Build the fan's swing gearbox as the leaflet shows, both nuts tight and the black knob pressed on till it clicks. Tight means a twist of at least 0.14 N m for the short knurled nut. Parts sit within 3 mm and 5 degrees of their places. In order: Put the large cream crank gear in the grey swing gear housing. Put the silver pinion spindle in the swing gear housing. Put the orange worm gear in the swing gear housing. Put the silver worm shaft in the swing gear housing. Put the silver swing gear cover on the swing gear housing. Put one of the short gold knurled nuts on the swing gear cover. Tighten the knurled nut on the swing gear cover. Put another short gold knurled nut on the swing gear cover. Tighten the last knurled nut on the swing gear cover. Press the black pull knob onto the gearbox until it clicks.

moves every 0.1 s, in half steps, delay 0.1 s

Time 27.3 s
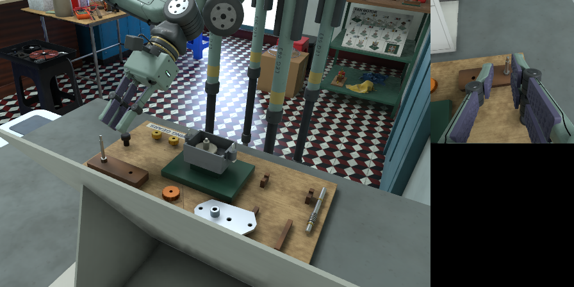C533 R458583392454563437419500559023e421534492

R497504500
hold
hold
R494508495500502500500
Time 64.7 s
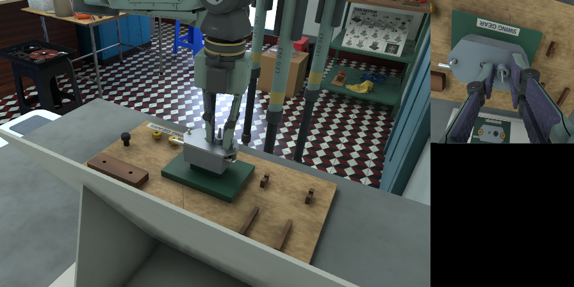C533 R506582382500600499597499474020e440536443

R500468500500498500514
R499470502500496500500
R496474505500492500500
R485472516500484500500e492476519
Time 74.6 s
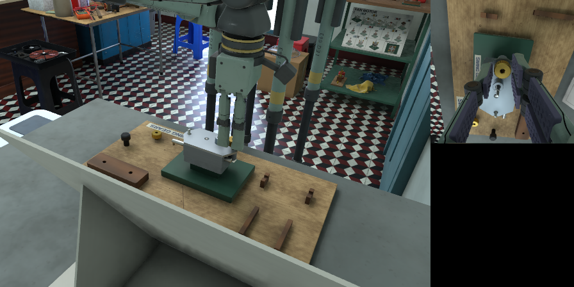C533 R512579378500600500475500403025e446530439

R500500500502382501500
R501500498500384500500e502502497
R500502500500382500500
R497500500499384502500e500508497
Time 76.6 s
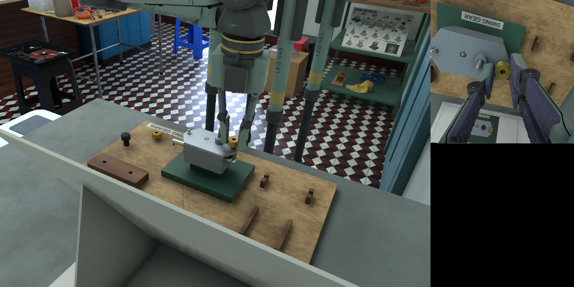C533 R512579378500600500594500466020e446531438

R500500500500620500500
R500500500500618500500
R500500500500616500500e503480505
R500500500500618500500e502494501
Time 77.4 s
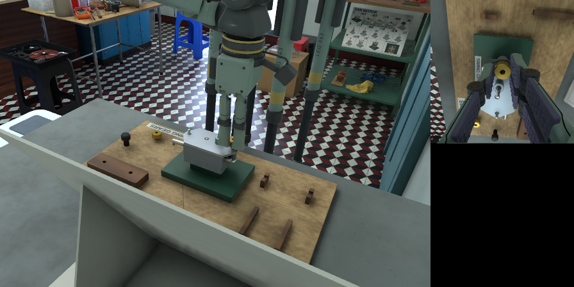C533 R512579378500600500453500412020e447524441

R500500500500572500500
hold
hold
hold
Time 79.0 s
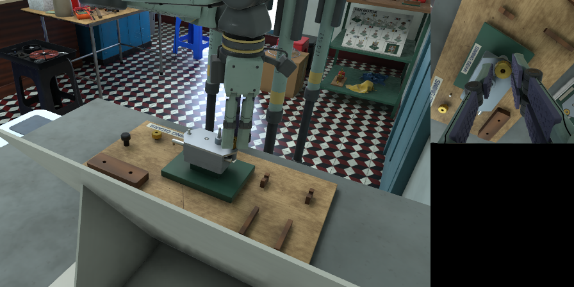C533 R512579379500600500518500402024e446532438

R501500498500384500500e500500500
R501502498500382500500
R498500499500382500500e498508499
R498500499500386500500e502492501
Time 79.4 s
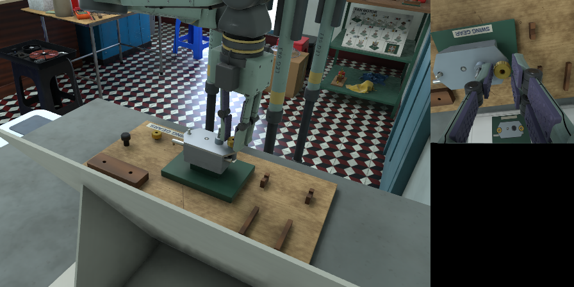C533 R512579378500600500586500449024e446534437

R500500500500384500500
R500500500500384500500
R500500500500410500476
R500500500500454500500
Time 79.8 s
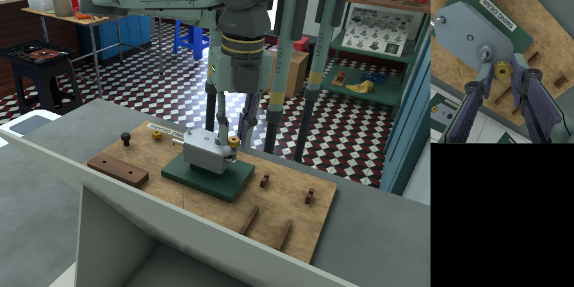C533 R512579378500600500596500529024e445536437

hold
hold
hold
hold
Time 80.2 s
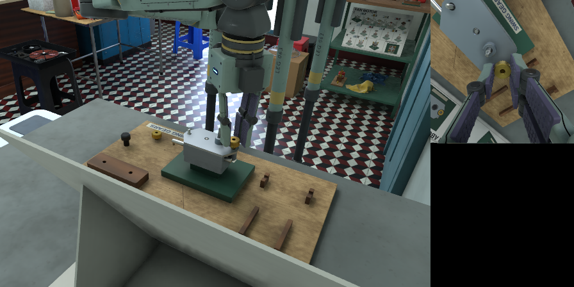C533 R512579378500600500592500539020e445537437

R500500500500524500500
R500500500500570500500
R499500502500604500500
R499500502500616500500
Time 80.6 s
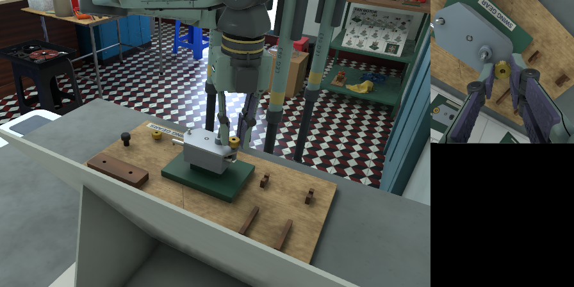C533 R512579378500600500600500507020e445535437

R500500500500616500500
R500500500500616500500
R500500500500618500500
R500500500500618500500
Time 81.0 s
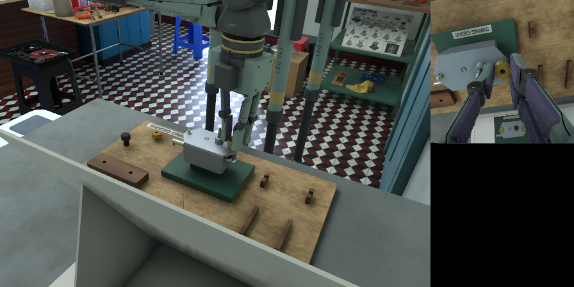C533 R512579378500600500578500438020e446530439

R500500500500614500500
R500500500500614500500e506484502
R500500500500616500500e503490502
R500500500500618500500e500506497
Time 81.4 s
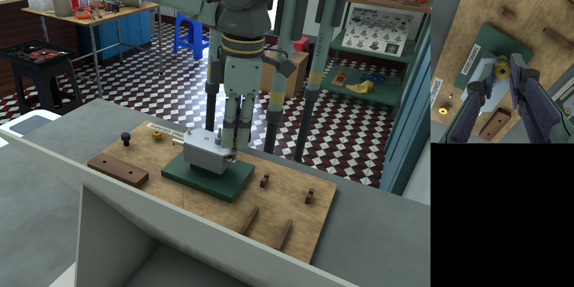C533 R512579378500600500494500400020e447524441

R500500500500620500500e500504497
R500500500500618500500
R500500500500590500510e503492502
R500500500500546500504
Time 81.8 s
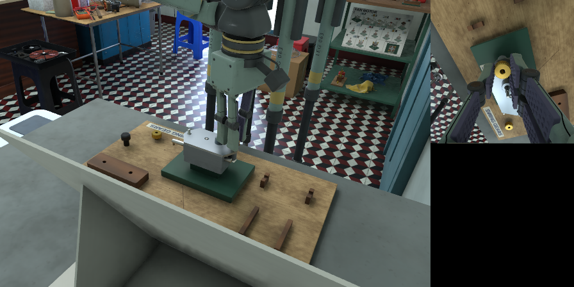C533 R512579378500600500421500438019e447523441

hold
hold
R500500500500474500500
R500500500500428500500
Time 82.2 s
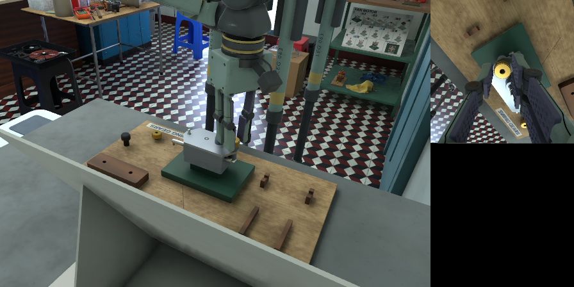C533 R512579378500600500415500448024e447523441

R500500500500394500500
R500500500500386500500
R500500500500384500500
R500500500500384500500
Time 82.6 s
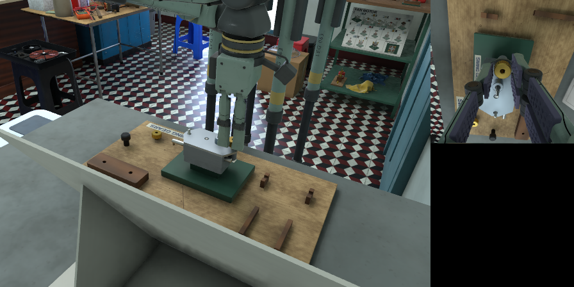C533 R512579378500600500475500403024e446529439

R500500500500384500500
R500500500500384500500e501516493
R500500500500382500500e501498498
R500502500499384502500
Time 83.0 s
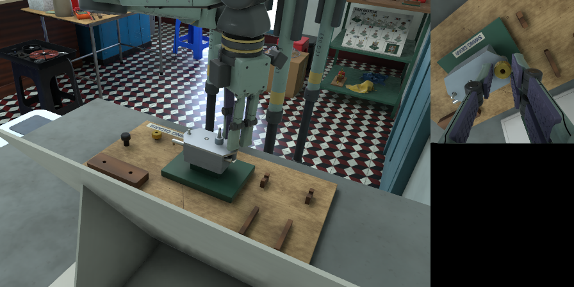C533 R512579378500600500557500418024e445534438

R500500500499382502500e500510497
R500500500500386500500e502492501
R500500500502382501500
R498500499502384501500
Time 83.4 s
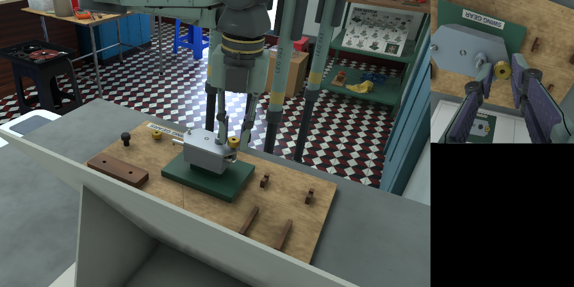C533 R512579378500600500599500490024e445534438

R501500498500410500476
R500500500500454500500
hold
hold
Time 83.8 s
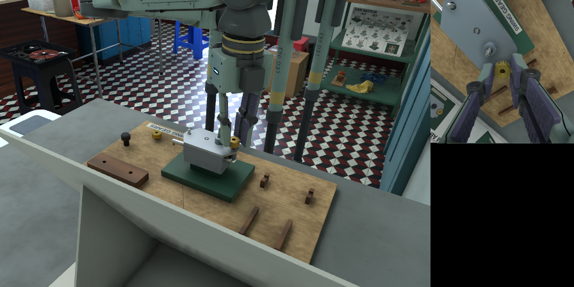C533 R512579378500600500591500541021e446537437

R500500500
hold
R500500500500526500500
R500500500500572500500
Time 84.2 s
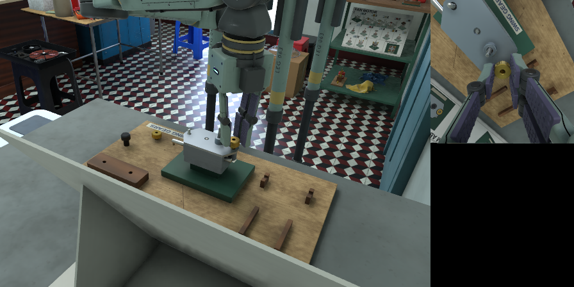C533 R512579378499600500591500541020e446537436

R500500500500604500500
R500500500500616500500
R500500500500618500500
R500500500500620500500
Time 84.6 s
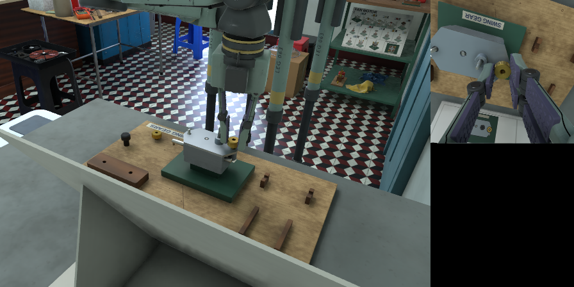C533 R512579378500600500597500478020e446532438

R500500500500618500500
R500500500499618502500e503462515
R500500500499616502500
R500500500499618502500e503490502
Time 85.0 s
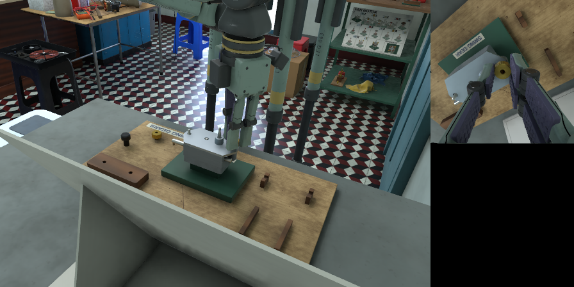C533 R512579378500600500536500407020e446526440

R500500500500618500500
R500500500500616500500e496504502
R500500500499616502500e497504500
R500500500499616502500e500500500
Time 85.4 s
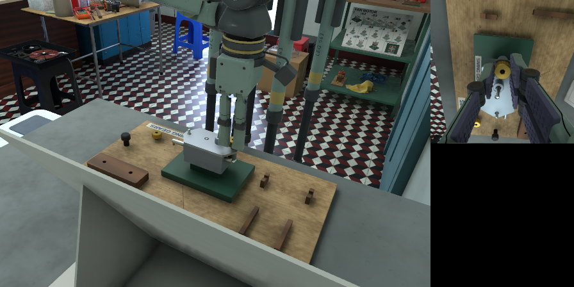C533 R512579378500600500453500412020e447524441

R500500500500592500500e497510498
R500500500500546500500
hold
hold
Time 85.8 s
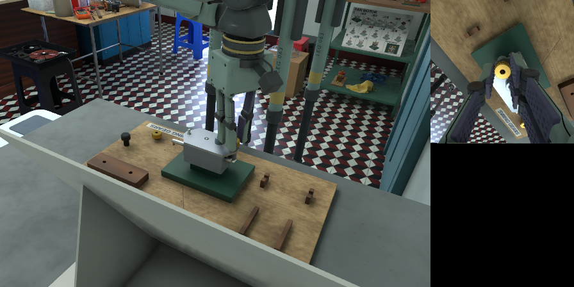C533 R512579378500600500415500448019e447525440

R500500500500500500510
R499500502500500500504
hold
R500500500
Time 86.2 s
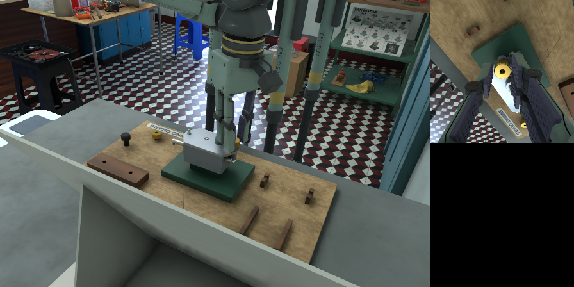C533 R512579378500600500415500448024e447525440

R501500498500492500500
R500500500500452500500
R500500500500410500500
R500500500500388500500
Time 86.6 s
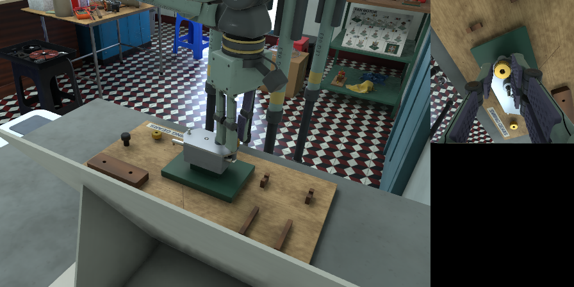C533 R512579378500600500423500436024e446526440

R500500500500384500500
R500500500500382500500
R500500500500384500500
R500500500500384500500e500508497
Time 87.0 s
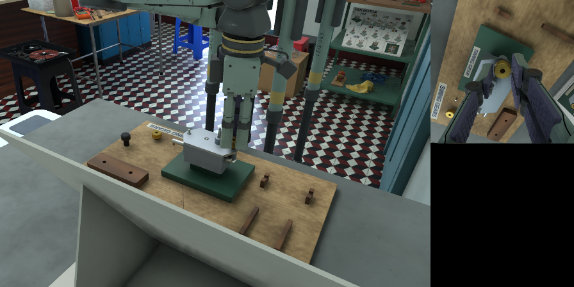C533 R512579378500600500496500400024e445532438

R500500500500382500500e499500502
R500500500500384500500
R500500500500382500500e501502498
R498500499500382500500e502490501
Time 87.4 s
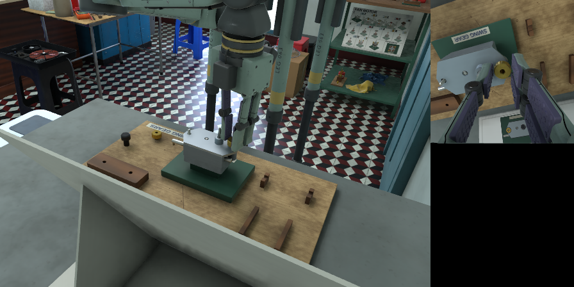C533 R512579378500600500580500439024e445535437

R498500499500382500500
R500500500500382500500
R500502500500392500476
R500500500500432500500
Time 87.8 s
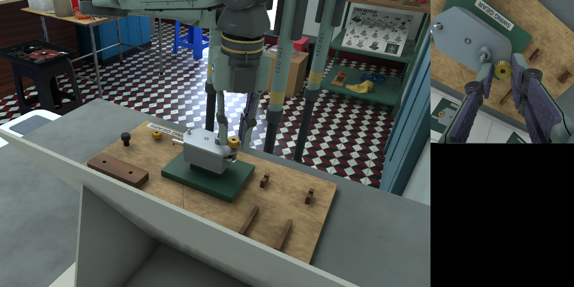C533 R512579378500600500598500520024e445536437

hold
R500500500499496502500
hold
hold
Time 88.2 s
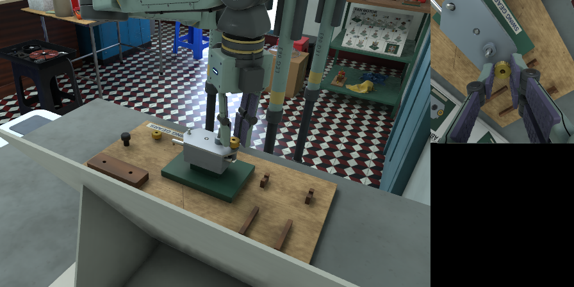C533 R512579378500600500592500540020e445538436

R500500500500508500500
R500500500500548500500e503456512
R500500500500592500500
R500500500500612500500
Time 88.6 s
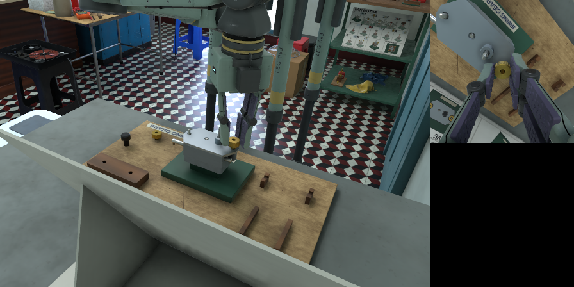C533 R512579378500600500598500518020e445534437

R500500500500616500500e503478505
R500500500500618500500
R500500500500616500500
R500500500500616500500
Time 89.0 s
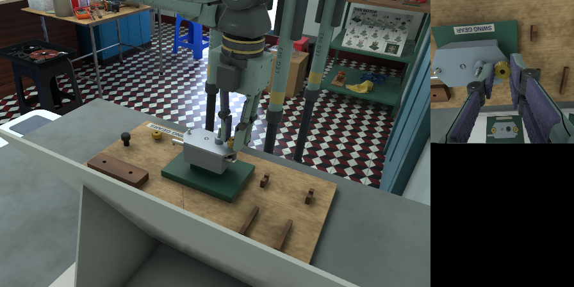C533 R512579378500600500578500437020e446528439

R500500500500616500500e505480507
R500500500500618500500e499500502
R500500500500618500500e497510498
R500500500500618500500
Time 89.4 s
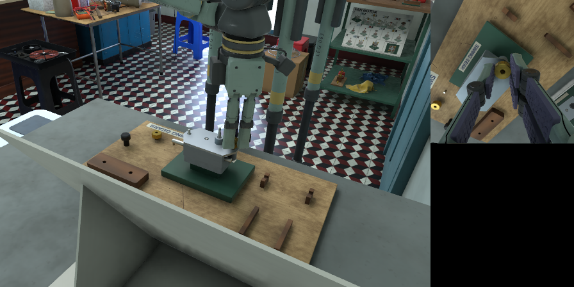C533 R512579378500600500504500400020e447524441

R500500500500618500500e501500498
R500500500500616500500e501500498
R500500500500608500510e501500498
R500500500500568500504
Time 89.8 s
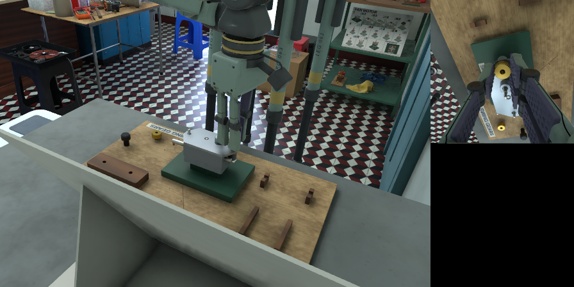C533 R512580378500600500428500431020e447524441

R500500500500520500500
R500500500500456500500
R500500500500408500500
R500500500500386500500
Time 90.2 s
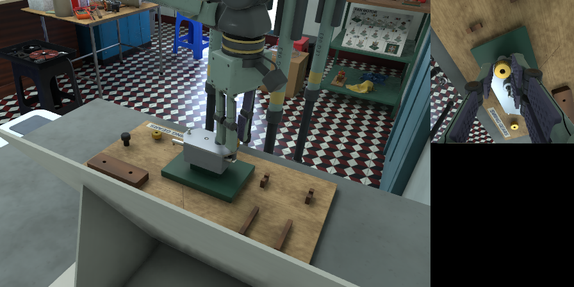C533 R512579378500600500422500437024e447524440

R500500500500382500500
R500500500500382500500
R500500500500380500500
R498500499500384500500
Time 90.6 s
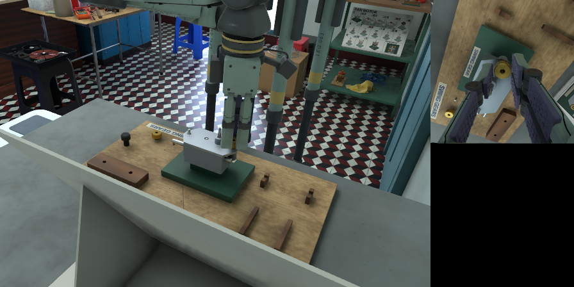C533 R512579378500600500507500400024e446531438

R500500500500382500500e502504497
R500500500499382502500
R500500500499384502500
R500500500500384500500e499498502
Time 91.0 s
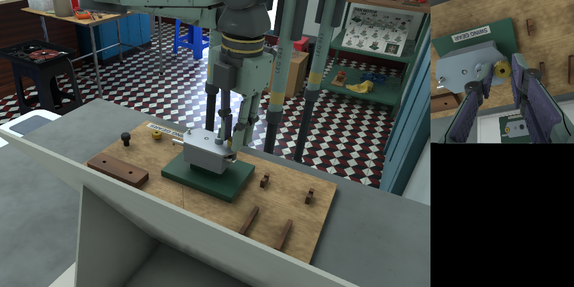C533 R512579378500600500580500440024e445534438

R500500500502382501500e499488504
R500498500502382501500
R500502500500390500476
R498502499500430500500
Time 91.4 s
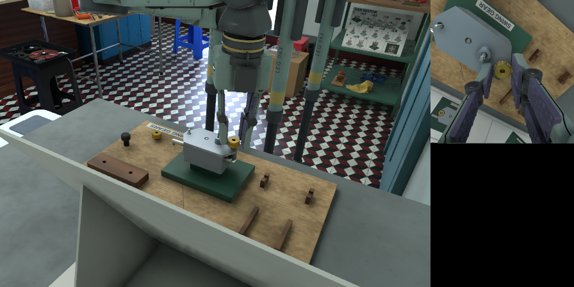C533 R512579378500600500598500522024e446535437

R498500499500474500500
hold
R500498500500500500500
hold
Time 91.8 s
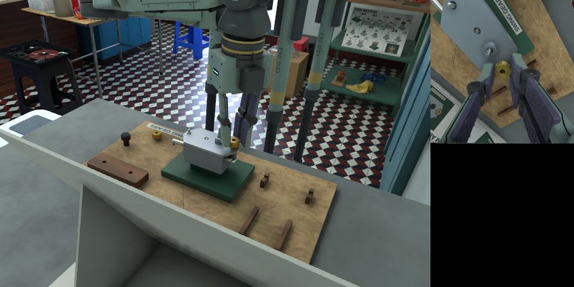C533 R512580378500600500591500542020e445537437

R500498500500508500500
R500498500500548500500
R500498500500592500500
R500498500500614500500
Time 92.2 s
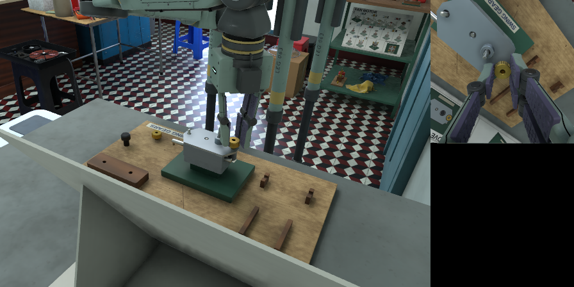C533 R512580378500600500598500519019e446536437

R500498500500616500500
R500498500499616502500
R500498500499618502500
R500498500500618500500
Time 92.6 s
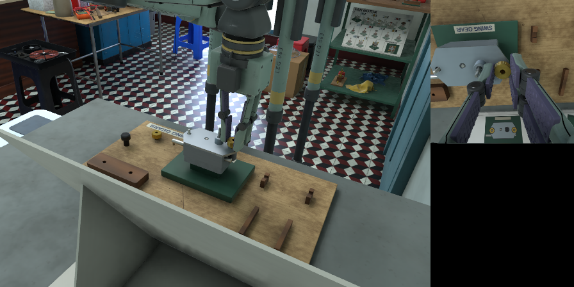C533 R512580378500600500585500448019e446530439

R500498500500618500500
R500498500500616500500
R500498500499618502500e502490504
R500498500499620502500
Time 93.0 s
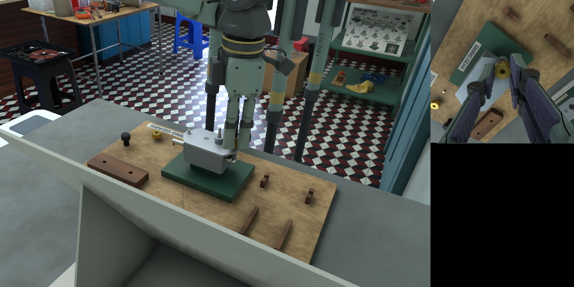C533 R512580378500600500505500400019e447524441

R500498500500618500500e500506497
R500498500500618500500
R500498500500608500500e502494501
R500498500500570500500
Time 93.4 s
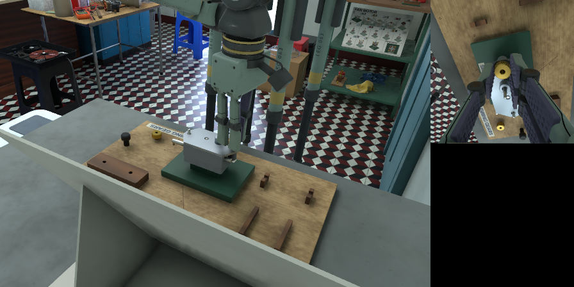C533 R512580378500600500428500431019e447524441

R500498500500526500500e498506499
hold
hold
hold
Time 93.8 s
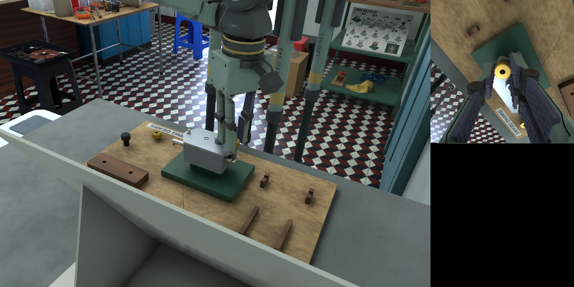C533 R512580378500600500415500447020e447524440

hold
R499498502
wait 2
R499496502500500500510
R499496502500500500504
hold
R500500500
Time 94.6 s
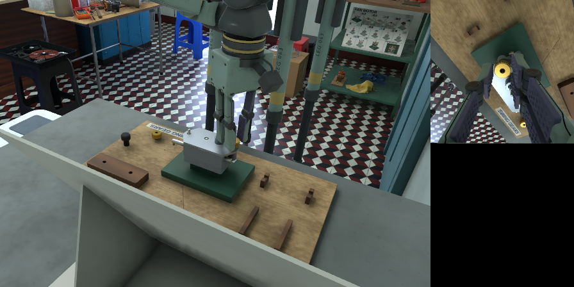C533 R512579378500600500415500447024e447524441

R500502500500476500500
R500502500500430500500
R500500500500396500500
R500500500500386500500
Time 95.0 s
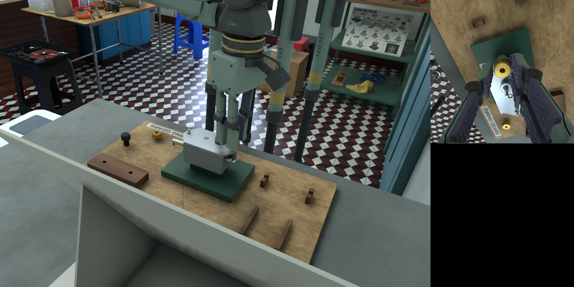C533 R512579378500600500437500422024e446526440

R500500500500384500500
R500500500500382500500
R500500500500382500500
R500500500500384500500e499516494
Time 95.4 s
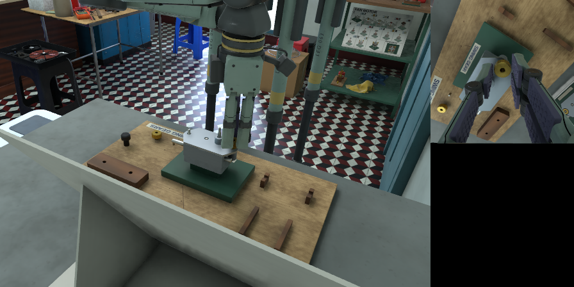C533 R512579378500600500517500402024e446532438

R500500500500384500500e500498500
R500500500502382501500
R500500500502384501500e504504495
R501502498500382500500e502492501
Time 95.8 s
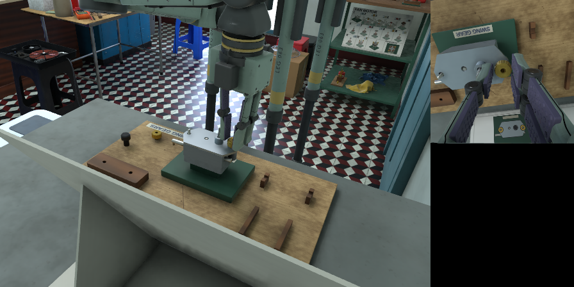C533 R512579378500600500586500449024e445534437

R498500499500386500500
R500498500500384500500
R500500500500410500476
R500502500500456500500
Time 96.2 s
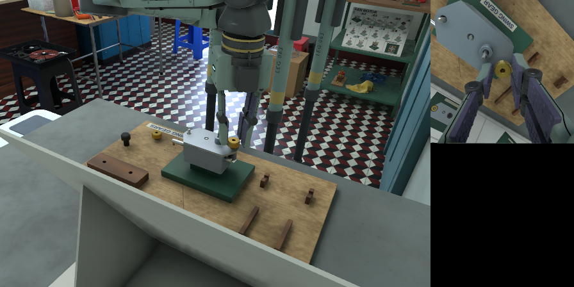C533 R512579378500600500596500529024e446535437

R500500500
R500500500500498500500
hold
hold
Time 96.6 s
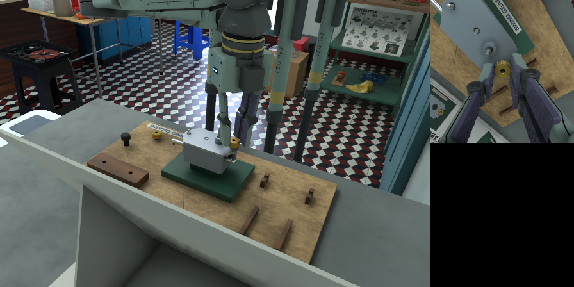C533 R512579378500600500592500540020e446536437

R500500500500526500500
R500500500500572500500
R500500500500606500500
R500500500500616500500
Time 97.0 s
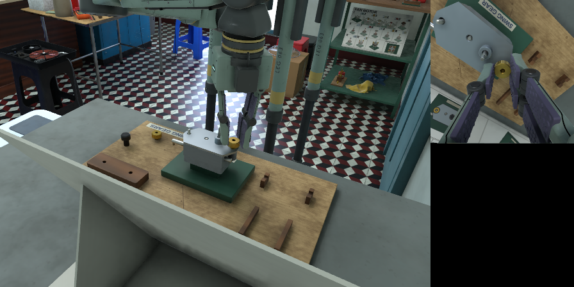C533 R512579378500600500598500518020e446535437

R500500500500616500500
R500500500500616500500
R500500500500616500500
R500500500500618500500e507458513
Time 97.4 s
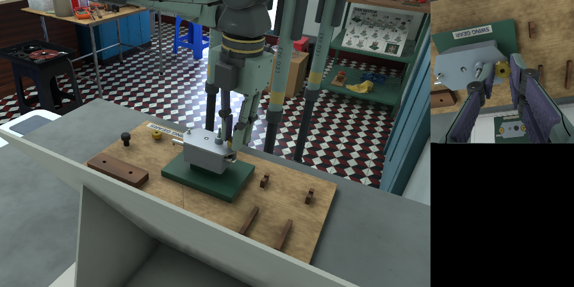C533 R512579378500600500571500430020e446529439

R500500500500616500500e507466511
R500500500499618502500e502494501
R500500500499618502500
R500500500500614500500e500500500
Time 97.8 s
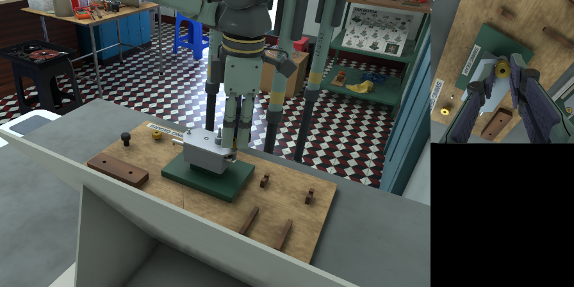C533 R512579378500600500493500400020e447524440

R500500500500616500500e500502500
R500500500500616500500e500502500
R500500500500592500510e498510496
R500500500500546500504
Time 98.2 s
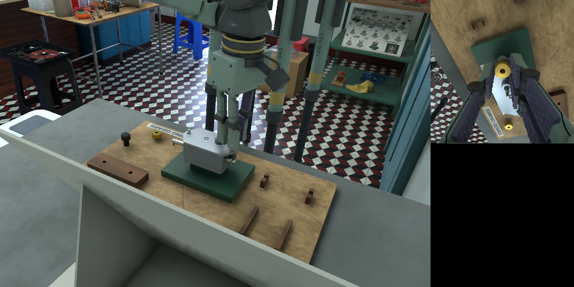C533 R512579378500600500421500438020e447524441

R500500500500512500500
hold
R500500500500474500500
R500500500500426500500
